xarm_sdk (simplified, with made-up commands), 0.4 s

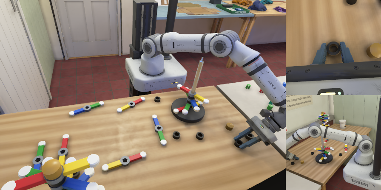R 664 187 902, -8 -70 -71, -99 11 0, 32. Base. Camera 983 -379 1522, -73 26 -63, 30 95 5
arm.set_servo_cartesian([664.4, 187.1, 901.9, -180.0, -45.1, -96.4])
arm.set_gripper_position(244)
base.move(0.0, 0.0, 0.0)

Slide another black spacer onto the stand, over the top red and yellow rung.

arm.set_servo_cartesian([662.8, 187.0, 915.6, -179.9, -44.7, -96.5])
arm.set_gripper_position(202)
